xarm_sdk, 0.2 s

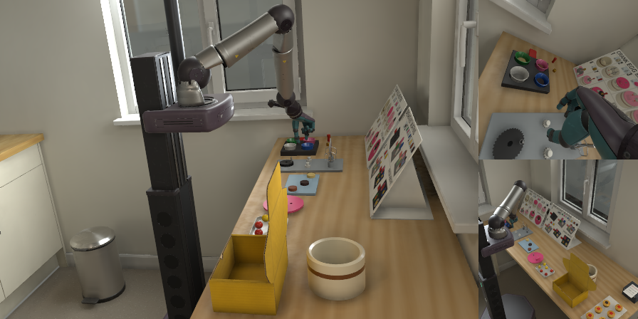R 350 417 117, 0 0 -100, 44 90 0, 28, tips 15 17 124, 15 77 125, 6 44 74, -10 40 66, -21 39 59. Base. Camera 692 -1524 719, -30 90 -32, 96 28 -10
arm.set_servo_cartesian([349.6, 417.3, 117.4, 179.8, -0.1, 153.6])
arm.set_gripper_position(246)
arm.move_thumb(14.9, 17.4, 124.5)
arm.move_index(14.9, 76.7, 125.4)
arm.move_middle(6.3, 43.7, 74.2)
arm.move_ring(-9.9, 39.8, 66.0)
arm.move_little(-21.2, 39.1, 59.4)
base.move(0.0, 0.0, 0.0)

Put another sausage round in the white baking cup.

arm.set_servo_cartesian([351.2, 340.7, 120.7, 179.9, -0.1, 145.1])
arm.set_gripper_position(247)
arm.move_index(14.9, 76.6, 125.4)
arm.move_middle(6.3, 43.2, 74.2)
arm.move_ring(-10.0, 40.0, 65.3)
arm.move_little(-20.9, 39.0, 59.5)
base.move(0.0, -0.1, 0.0)
